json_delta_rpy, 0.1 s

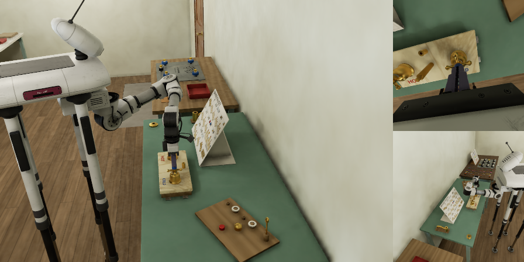R 448 -290 142, 0 0 -100, -35 -94 0, 4. Base. Camera -47 -1555 1027, 39 79 -47, 89 -45 -3

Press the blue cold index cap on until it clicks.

{"arm": {"position": {"x": -0.1, "y": -0.1, "z": -4.2}, "grip": 0.06}}
